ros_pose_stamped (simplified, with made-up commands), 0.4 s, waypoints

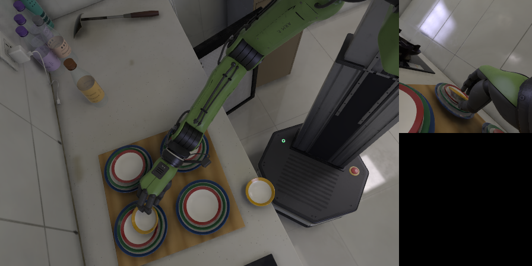R 556 -421 475, 60 -9 -79, 78 -12 61, 23, tips 15 28 125, 23 66 125, 6 66 125, -10 41 66. Base. Camera 570 -157 1254, -31 -29 -90, -48 87 -11
pose: {position: {x: 0.5559, y: -0.4212, z: 0.4754}, orientation: {x: 0.718, y: 0.616, z: 0.210, w: 0.245}}
gripper: {position: 0.0229}
thumb: {thumb_x: 0.0147, thumb_y: 0.0279, thumb_z: 0.1247}
index: {index_x: 0.0232, index_y: 0.0658, index_z: 0.1252}
middle: {middle_x: 0.0059, middle_y: 0.0657, middle_z: 0.1250}
ring: {ring_x: -0.0100, ring_y: 0.0408, ring_z: 0.0659}
base: {forward: 0.0000, left: 0.0000, turn_left: 0.000}

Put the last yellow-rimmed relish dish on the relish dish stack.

pose: {position: {x: 0.5648, y: -0.4216, z: 0.4636}, orientation: {x: 0.721, y: 0.612, z: 0.209, w: 0.248}}
gripper: {position: 0.0232}
thumb: {thumb_x: 0.0146, thumb_y: 0.0272, thumb_z: 0.1239}
ring: {ring_x: -0.0100, ring_y: 0.0408, ring_z: 0.0660}
base: {forward: -0.0002, left: 0.0000, turn_left: 0.000}
